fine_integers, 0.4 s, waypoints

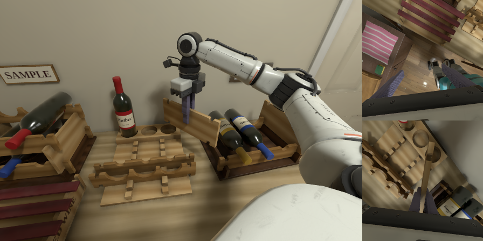R 476 -412 183, 1 -1 -100, 11 -99 1, 12. L 320 300 359, 0 0 -100, 0 -100 0, 128. Base. Head -43 34. Camera 135 -60 509, 61 -56 -56, -68 -73 0
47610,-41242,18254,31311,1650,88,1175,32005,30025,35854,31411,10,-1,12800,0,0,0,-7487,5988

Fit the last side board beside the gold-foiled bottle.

41323,-46779,18297,30981,-5294,-39,0,31990,30035,35859,31414,10,7,12800,-11,-2,-4,-7481,5987
